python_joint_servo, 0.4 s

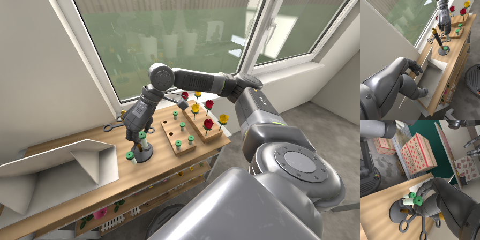R joints 80 49 -69 119 106 -69 -47, 356 -84 232, 23 8 -97, -35 94 0, 23, tips 15 27 124, 23 65 125, 6 65 125, -10 43 56, -22 42 51. L joints 107 81 -63 118 116 -90 2, 313 299 402, 0 0 -100, -71 71 0, 46, tips 15 -16 124, 24 -77 125, 6 -78 125, -10 -40 66, -21 -39 59. Torso joints 379. Base. Head -35 47. Camera 57 -45 592, 56 -40 -73, -58 -82 0
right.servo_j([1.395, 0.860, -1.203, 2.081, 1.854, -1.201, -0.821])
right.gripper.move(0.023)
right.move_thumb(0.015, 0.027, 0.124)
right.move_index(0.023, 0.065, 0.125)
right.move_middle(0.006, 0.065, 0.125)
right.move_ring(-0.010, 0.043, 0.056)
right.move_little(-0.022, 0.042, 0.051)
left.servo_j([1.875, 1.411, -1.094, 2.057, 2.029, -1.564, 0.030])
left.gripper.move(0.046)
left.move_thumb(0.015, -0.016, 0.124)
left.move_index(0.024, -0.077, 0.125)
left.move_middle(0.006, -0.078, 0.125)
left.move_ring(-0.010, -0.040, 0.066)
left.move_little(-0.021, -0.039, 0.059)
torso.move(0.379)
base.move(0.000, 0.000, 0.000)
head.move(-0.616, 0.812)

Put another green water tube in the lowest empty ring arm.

right.servo_j([1.394, 0.836, -1.223, 2.061, 1.842, -1.221, -0.810])
right.gripper.move(0.008)
right.move_thumb(0.015, 0.035, 0.123)
right.move_index(0.023, 0.061, 0.124)
right.move_middle(0.006, 0.061, 0.124)
right.move_ring(-0.011, 0.043, 0.056)
right.move_little(-0.021, 0.042, 0.052)
left.gripper.move(0.047)
left.move_middle(0.006, -0.077, 0.125)
left.move_little(-0.021, -0.040, 0.059)
